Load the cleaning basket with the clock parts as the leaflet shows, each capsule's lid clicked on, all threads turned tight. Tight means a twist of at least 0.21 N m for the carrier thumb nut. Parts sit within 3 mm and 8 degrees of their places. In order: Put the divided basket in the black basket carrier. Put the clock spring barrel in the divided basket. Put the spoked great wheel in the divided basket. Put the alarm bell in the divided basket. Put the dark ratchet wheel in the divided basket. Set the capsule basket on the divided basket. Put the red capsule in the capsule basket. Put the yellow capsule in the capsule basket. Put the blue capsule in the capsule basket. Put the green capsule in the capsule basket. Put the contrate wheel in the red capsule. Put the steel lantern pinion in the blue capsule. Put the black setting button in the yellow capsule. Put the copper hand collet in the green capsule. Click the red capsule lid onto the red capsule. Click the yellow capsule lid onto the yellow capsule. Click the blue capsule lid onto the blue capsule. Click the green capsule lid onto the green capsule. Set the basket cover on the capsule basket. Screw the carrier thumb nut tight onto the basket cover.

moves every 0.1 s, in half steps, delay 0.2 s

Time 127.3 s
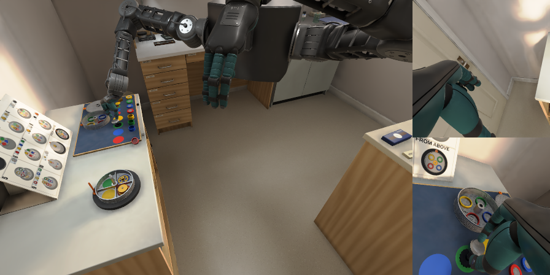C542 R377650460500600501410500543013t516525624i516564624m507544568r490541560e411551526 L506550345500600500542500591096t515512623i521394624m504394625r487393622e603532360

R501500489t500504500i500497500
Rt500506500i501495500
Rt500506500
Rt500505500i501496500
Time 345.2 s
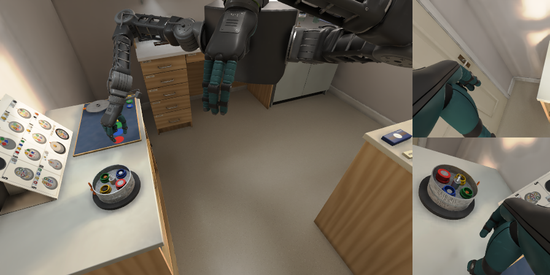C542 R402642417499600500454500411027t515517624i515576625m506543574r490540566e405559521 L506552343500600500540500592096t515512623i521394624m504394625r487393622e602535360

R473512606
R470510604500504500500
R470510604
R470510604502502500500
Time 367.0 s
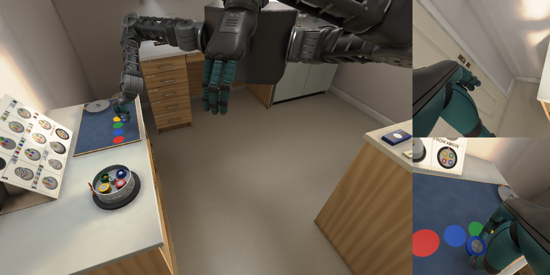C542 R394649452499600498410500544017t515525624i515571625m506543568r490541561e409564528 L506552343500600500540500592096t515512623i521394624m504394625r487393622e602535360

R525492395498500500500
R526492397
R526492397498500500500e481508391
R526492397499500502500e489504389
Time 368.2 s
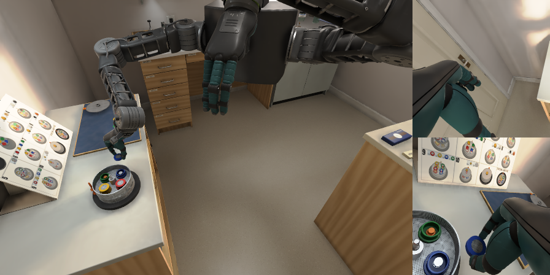C542 R411644385496600495410499544017t515525624i515571625m506543568r490541561e401573460 L506552343500600500540500592096t515512623i521394624m504394625r487393622e602535360

R507526471
R502520491
hold
hold
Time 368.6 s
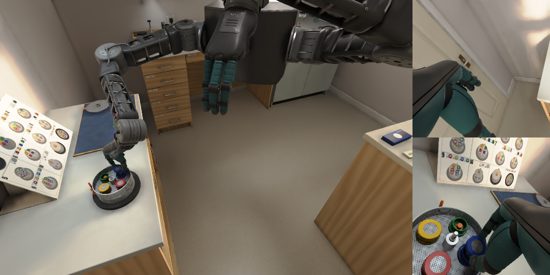C542 R413648375495600495410498544017t515525624i515571625m506543568r490541561e406574448 L506552343500600500540500592096t515512623i521394624m504394625r487393622e602535360

hold
R502502500
R506504499
R506506499
R502506500
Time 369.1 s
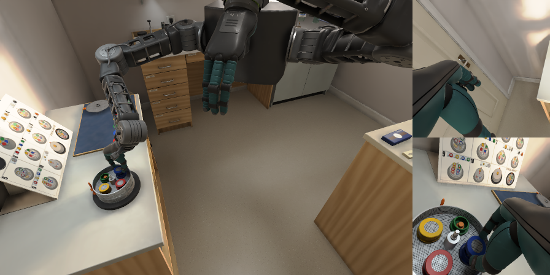C542 R413648375495600494410498544017t515525624i515571625m506543568r490541561e406575447 L506552343500600500540500592096t515512623i521394624m504394625r487393622e602535360

R500508502
R500508500
R500506498503500497500
R499504496507500496500
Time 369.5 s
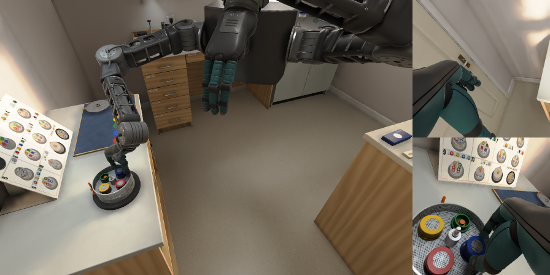C542 R414650375495600494410498544017t515525624i515571625m506543568r490541561e407575447 L506552343500600500540500592096t515512623i521394624m504394625r487393622e602535360

R499504496509500496500
R499504496509500496500
R500502500505500497500
hold
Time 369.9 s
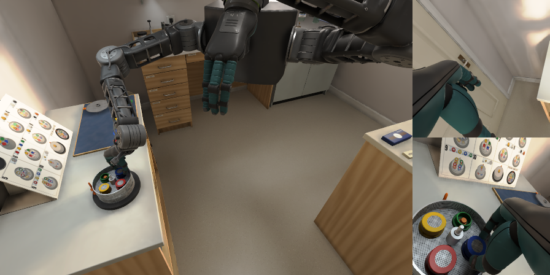C542 R414651375497600499410498544017t515525624i515571625m506543568r490541561e407576445 L506552343500600500540500592096t515512623i521394624m504394625r487393622e602535360

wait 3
R500502500
R498502500
hold
hold
R500502500
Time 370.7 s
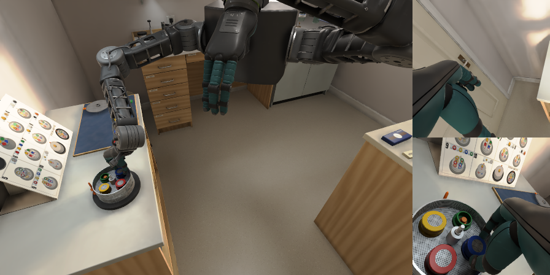C542 R413651375498600501410498544017t515525624i515571625m506543568r490541561e408576445 L506552343500600500540500592096t515512623i521394624m504394625r487393622e602535360

hold
Rt500507499i501492499
R500504500t501517496i502483496
R500506500t503528490i504472491m500501499r500500499
R500510500t504533487i506467488m500500497r500501497
R500514502m500500497
R500516502m500500497r500501497
R500520502m500501498
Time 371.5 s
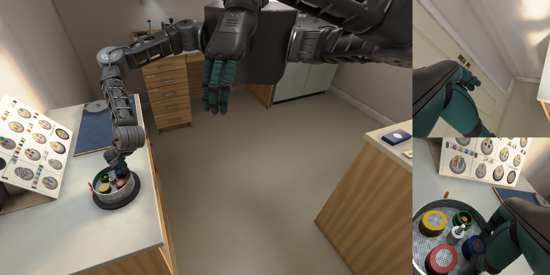C542 R414651375498600501410498544015t515527623i514570625m506544566r490542559e408576445 L506552343500600500540500592096t515512623i521394624m504394625r487393622e602535360

Rm500501498
hold
hold
R499508502t502516496i503483496
R499502502t500499500i500499500m500500501
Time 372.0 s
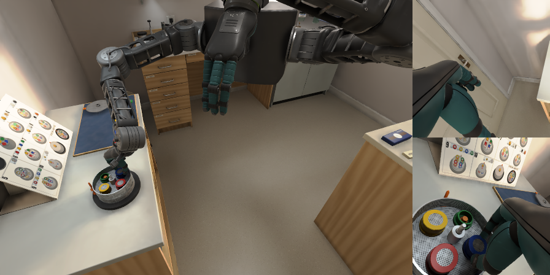C542 R414652375498600500410498544015t514527623i514570625m506545563r490543556e408577445 L506552343500600500540500592096t515512623i521394624m504394625r487393622e602535360

R499502502t500498500i500502500
R500500500t500497500i500504500
R500482502t500494500i500506500m500499503r500499502
R500460506t501493500m500499505r500499505
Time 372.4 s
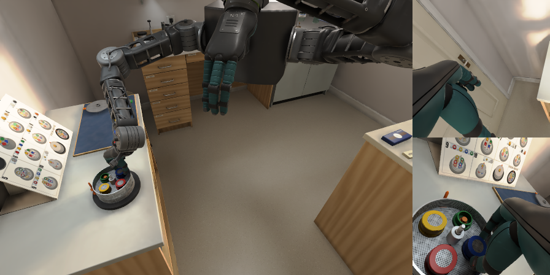C542 R413652375498600501410498544019t514524624i514572625m506545564r490543556e408577445 L506552343500600500540500592096t515512623i521394624m504394625r487393622e602535360

R492446527t501496500i501502500m500500506r500499505e481470530
R485446555i501500500m500500506r500499506
R480468583t500500501m500500505r500499505
R476494603
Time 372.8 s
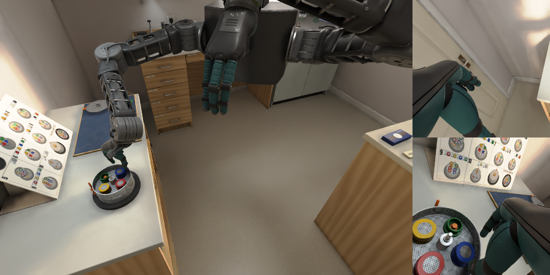C542 R412643379498600500410498543027t515518624i515576625m506544570r490541561e406573448 L506552343500600500540500592096t515512623i521394624m504394625r487393622e602535360

R474510610501500498500m500500502
R474512610
R473512608
R474512610
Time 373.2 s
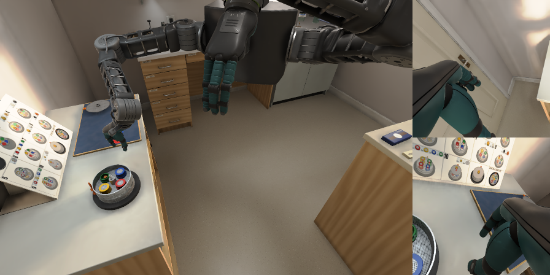C542 R407641400499600500410499543027t515518625i515576625m506544574r490540566e399571467 L506552343500600500540500592096t515512623i521394624m504394625r487393622e602535360

R474512610
R474510610
R473510608
R471512608500500498500
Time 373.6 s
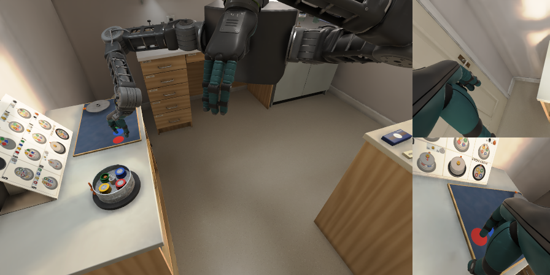C542 R401644423499600500410499543027t515518625i515576625m506544574r490540566e397570491 L506552343500600500540500592096t515512623i521394624m504394625r487393622e602535360

R471512608
R474510610e551482613 Le500500500
R474510610e561482611
R475512607e567480603
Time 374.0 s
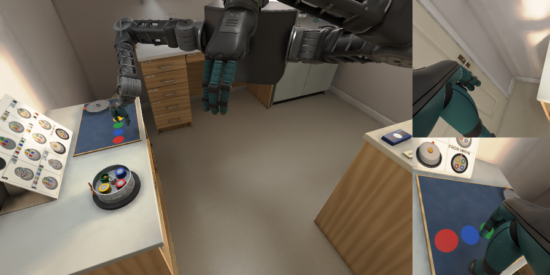C542 R395646446500600500410500543027t515518625i515576625m506544574r490540566e403566516 L506552343500600500540500592096t515512623i521394624m504394625r487393622e602535360

R474512610
R474510610
R474510610500500498500
R473510608
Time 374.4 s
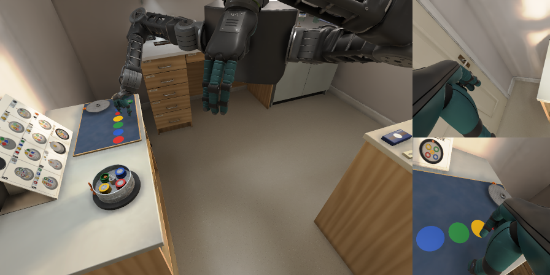C542 R390648469500600500410500543027t515518625i515576625m506544574r490540566e417561538 L506552343500600500540500592096t515512623i521394624m504394625r487393622e602535360

R471510608e580468554
R472510610
R474510610
R473510608e552456520
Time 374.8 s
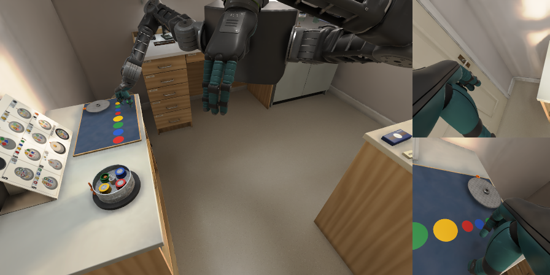C542 R384650493502600500410501543027t515518625i515576625m506544574r490540566e433554552 L506552343500600500540500592096t515512623i521394624m504394625r487393622e602535360

R474512603498500500500e532448502
R476512595e512444491
R483518570e497466488
R488524544
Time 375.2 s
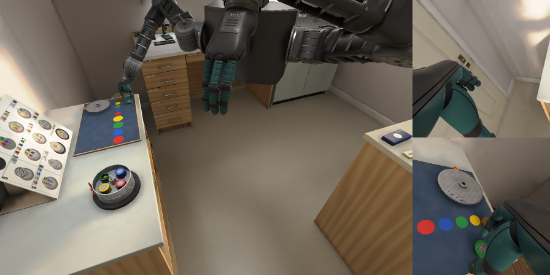C542 R378653515502600500410502543027t515518625i515576625m506544574r490540566e444545556 L506552343500600500540500592096t515512623i521394624m504394625r487393622e602535360

R495518520
R498506507
hold
hold
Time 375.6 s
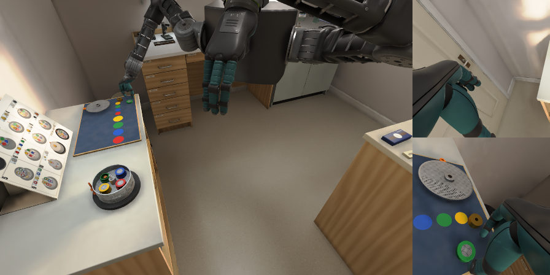C542 R376656523502600499410502543027t515518625i515576625m506544574r490540566e444541555 L506552343500600500540500592096t515512623i521394624m504394625r487393622e602535360

hold
hold
R501500498
hold
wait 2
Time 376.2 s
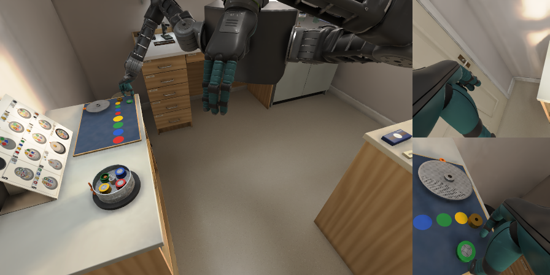C542 R376656523502600499410502543027t515518625i515576625m506544574r490540566e444541555 L506552343500600500540500592096t515512623i521394624m504394625r487393622e602535360

R497516495
R495532489
R498536490
R499530496
R500518500
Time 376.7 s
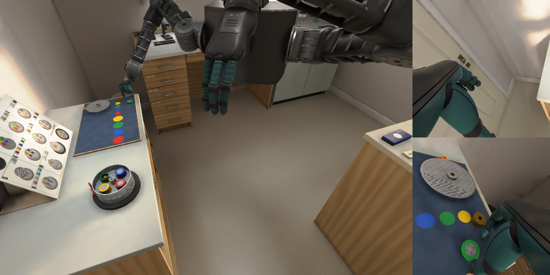C542 R376660522502600499410502543027t515518625i515576625m506544574r490540566e442544555 L506552343500600500540500592096t515512623i521394624m504394625r487393622e602535360

R500506500
hold
Ri500501501
Rt501505500i500497501
R504506499500500500500
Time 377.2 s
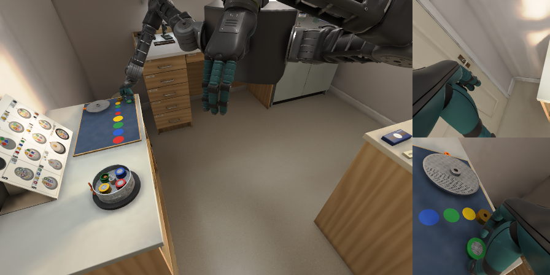C542 R375663522501600500410501543026t515518625i515575625m506544574r490540566e440547554 L506552343500600500540500592096t515512623i521394624m504394625r487393622e602535360

R504504499t500506500i500495500
R504504499500500500500t500505500i500495500
Rt500505500i500494500
Rt500506500i500493500
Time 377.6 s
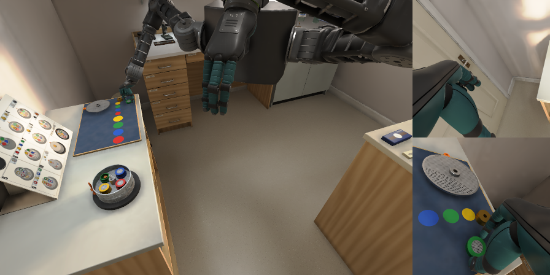C542 R375663522500600500410500543020t515523625i515573626m506544574r490540566e440547555 L506552343500600500540500592096t515512623i521394624m504394625r487393622e602535360

R504506499t500503499i500498499
Rt500505498i501493498m500500499
Rt500506498i501492498m500500497r500500497
hold
Rm500500497r500500497
Rm500500497r500501498
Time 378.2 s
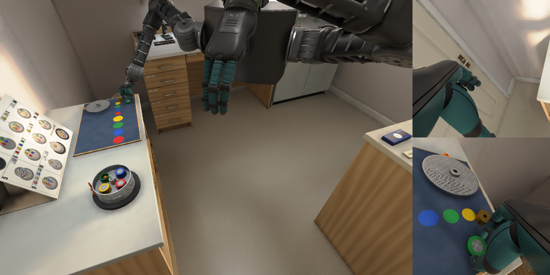C542 R375663522500600500410500543017t515525624i515572625m506544572r490541564e440547555 L506552343500600500540500592096t515512623i521394624m504394625r487393622e602535360

hold
hold
R506500499
R506498499
R502492500
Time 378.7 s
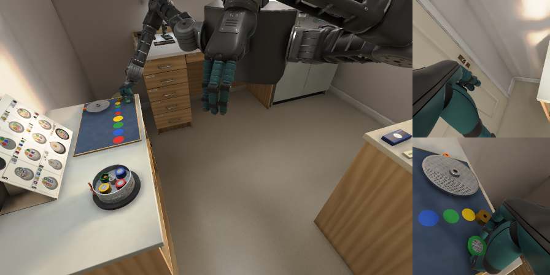C542 R375663522500600500410500543017t515525624i515572625m506544569r490541561e440547555 L506552343500600500540500592096t515512623i521394624m504394625r487393622e602535360

R498486500
R498482500
R502480500
hold
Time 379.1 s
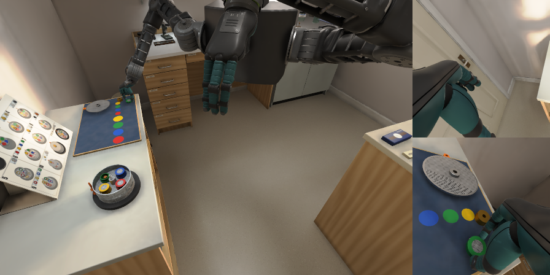C542 R375661522500600500410500543017t515525624i515571625m506544569r490541561e441546555 L506552343500600500540500592096t515512623i521394624m504394625r487393622e602535360

R500494500
hold
R500500500
hold
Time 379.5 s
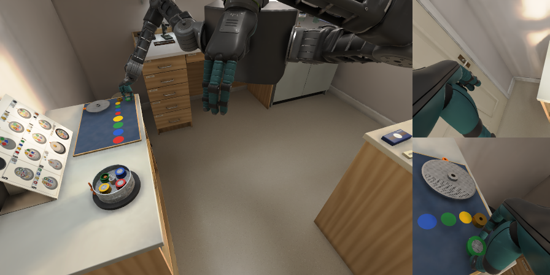C542 R375659522500600500410500543017t515525624i515571625m506544569r490541561e442544555 L506552343500600500540500592096t515512623i521394624m504394625r487393622e602535360

hold
hold
R500502502
hold
R500500500t501505499i500494499r500500499
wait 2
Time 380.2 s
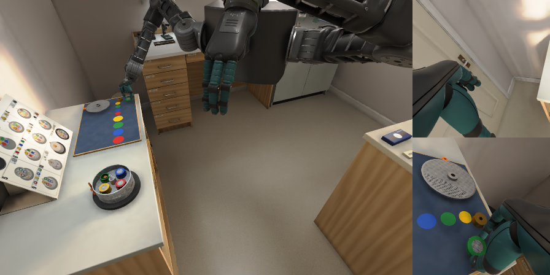C542 R376659522500600500410500543017t515525624i515571625m506544569r490541561e442544555 L506552343500600500540500592096t515512623i521394624m504394625r487393622e602535360

R500482492
R503466479500498500500
R507466447500490500500
R513476419500482500500
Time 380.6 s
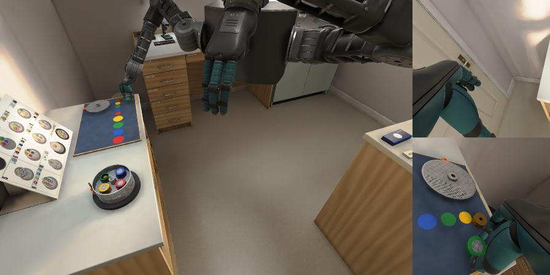C542 R376657521500600500410500543017t515525624i514571625m506544569r490541560e442543555 L506552343500600500540500592096t515512623i521394624m504394625r487393622e602535360

R514486398500476498500
R515490393500472498500
R514492391498468500500
R516492391498468500500e463524484
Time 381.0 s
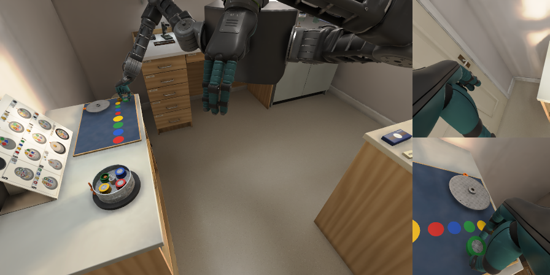C542 R378652506501600500405501532017t515525624i514571625m506544569r490541560e440541553 L506552343500600500540500592096t515512623i521394624m504394625r487393622e602535360

R516494391498468500500e458524480
R516494391498466499500e454522472
R514492391498464499500
R514492391496464501500
